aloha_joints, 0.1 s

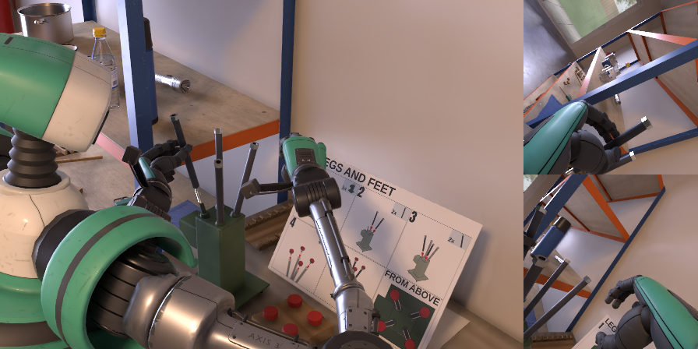R joints 67 74 -51 128 73 -18 16, 524 -100 345, 47 54 -70, 52 48 71, 44, tips 15 17 124, 24 76 125, 6 76 125, -10 40 67, -21 39 60. L joints 29 -1 -61 131 -89 -109 142, 417 79 366, 99 8 13, 5 -98 19, 10, tips 14 -33 124, 23 -57 125, 6 -58 126, -10 -43 56, -22 -42 51. Torso joints 183. Base. Camera -284 -741 897, 66 58 -48, 66 -75 1
[0.500, -0.020, -1.069, 2.288, -1.552, -1.894, 2.471, 0.10, 0.014, -0.033, 0.124, 0.023, -0.057, 0.125, 0.006, -0.058, 0.126, -0.010, -0.043, 0.056, -0.022, -0.042, 0.051, 1.174, 1.295, -0.889, 2.238, 1.277, -0.318, 0.284, 0.46, 0.015, 0.017, 0.124, 0.024, 0.076, 0.125, 0.006, 0.076, 0.125, -0.010, 0.040, 0.067, -0.021, 0.039, 0.060, 0.183, 0.000, 0.000, 0.000]

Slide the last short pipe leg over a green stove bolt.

[0.498, -0.020, -1.069, 2.287, -1.551, -1.895, 2.477, 0.00, 0.016, -0.042, 0.122, 0.023, -0.053, 0.124, 0.006, -0.054, 0.124, -0.010, -0.044, 0.055, -0.021, -0.041, 0.051, 1.173, 1.295, -0.889, 2.238, 1.277, -0.318, 0.284, 0.46, 0.015, 0.017, 0.124, 0.024, 0.076, 0.125, 0.006, 0.077, 0.125, -0.010, 0.041, 0.066, -0.021, 0.039, 0.059, 0.183, 0.000, 0.000, 0.000]
